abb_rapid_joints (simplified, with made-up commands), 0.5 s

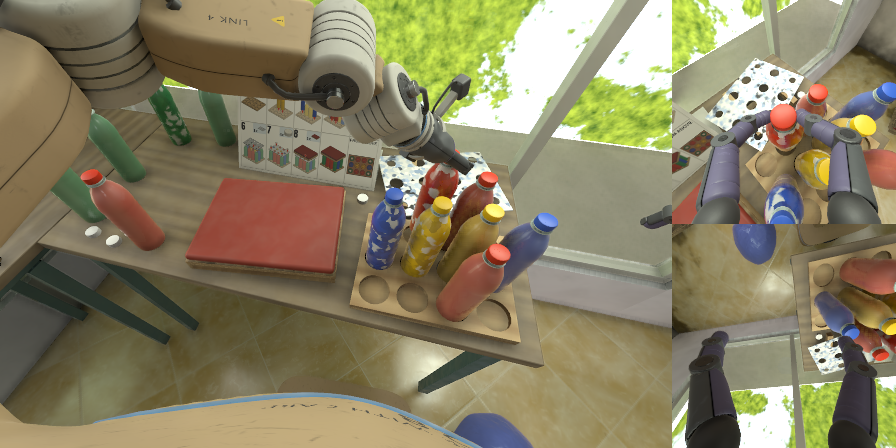R joints 159 54 -135 120 -84 29 70, 332 -405 1127, 14 -5 -99, 30 96 0, 126, tips 0 -74 146, 0 74 147. L joints 106 -2 -105 82 -37 -15 -142, 509 -127 1069, 52 -57 -64, -74 -67 0, 24, tips 0 20 145, 0 -21 146. Torso joints 528. Base. Head 9 53. Camera 93 8 1389, 59 10 -80, 16 -99 0
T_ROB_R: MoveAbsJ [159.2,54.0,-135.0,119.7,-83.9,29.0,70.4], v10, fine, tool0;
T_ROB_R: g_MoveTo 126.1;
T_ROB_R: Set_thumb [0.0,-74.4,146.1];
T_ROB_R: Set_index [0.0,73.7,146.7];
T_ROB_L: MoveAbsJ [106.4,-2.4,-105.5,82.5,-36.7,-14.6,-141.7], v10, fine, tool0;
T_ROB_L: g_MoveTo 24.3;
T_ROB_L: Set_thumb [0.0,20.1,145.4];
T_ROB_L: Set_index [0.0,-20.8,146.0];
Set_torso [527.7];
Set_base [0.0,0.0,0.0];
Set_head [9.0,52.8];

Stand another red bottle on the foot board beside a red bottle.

T_ROB_R: MoveAbsJ [159.2,54.1,-135.0,119.7,-83.9,29.0,70.2], v10, fine, tool0;
T_ROB_R: Set_index [0.0,73.6,146.8];
T_ROB_L: MoveAbsJ [104.8,-2.5,-106.7,82.3,-35.1,-15.4,-143.0], v30, fine, tool0;
T_ROB_L: g_MoveTo 9.8;
T_ROB_L: Set_thumb [0.0,7.2,140.5];
T_ROB_L: Set_index [0.0,-0.1,138.1];
Set_base [-0.1,0.0,0.0];
